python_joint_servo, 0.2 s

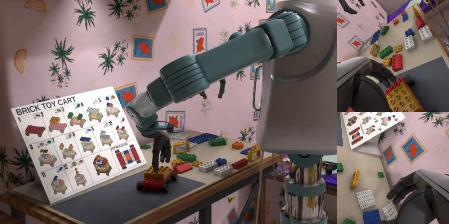R joints 23 78 -32 137 50 -59 38, 381 -279 207, 0 0 -100, 94 34 0, 42, tips 15 18 124, 24 75 125, 6 75 125. L joints 71 53 -97 97 106 -42 -59, 411 188 86, 0 0 -100, -6 100 0, 70, tips 15 -4 124, 24 -89 125, 6 -90 125. Torso joints 382. Base. Camera -130 1506 585, 35 -91 -23, -93 -36 -2
right.servo_j([0.394, 1.353, -0.564, 2.386, 0.870, -1.029, 0.672])
right.gripper.move(0.042)
right.move_thumb(0.015, 0.018, 0.124)
right.move_index(0.024, 0.075, 0.125)
right.move_middle(0.006, 0.075, 0.125)
left.servo_j([1.246, 0.925, -1.700, 1.692, 1.851, -0.726, -1.030])
left.gripper.move(0.070)
left.move_thumb(0.015, -0.004, 0.124)
left.move_index(0.024, -0.089, 0.125)
left.move_middle(0.006, -0.090, 0.125)
torso.move(0.382)
base.move(0.000, 0.000, 0.000)

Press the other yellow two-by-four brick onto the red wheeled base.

right.move_thumb(0.015, 0.017, 0.124)
left.servo_j([1.247, 0.921, -1.701, 1.692, 1.849, -0.724, -1.025])
left.gripper.move(0.061)
left.move_thumb(0.015, -0.010, 0.124)
left.move_index(0.024, -0.083, 0.125)
left.move_middle(0.007, -0.085, 0.125)
